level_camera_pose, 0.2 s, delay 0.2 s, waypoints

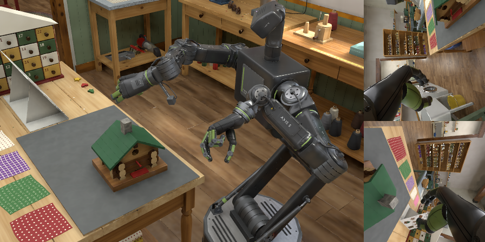R -205 709 1268, -42 65 63, -83 0 -56, 39, tips 15 20 124, 24 74 125, 6 74 125, -10 40 66, -22 39 59. L 113 739 950, -10 71 -70, 99 0 -15, 35, tips 15 -22 124, 24 -72 126, 6 -72 125, -10 -40 66, -21 -39 59. Base. Camera 1049, 0 54 84, 100 0 0
R449677567458565563417500444039t500500500i500500500m500500500r500500500l500500500 L528685488490571430599500485035t500500500i500500500m500500500r500500500l500500500 B500500500

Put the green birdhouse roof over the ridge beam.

done
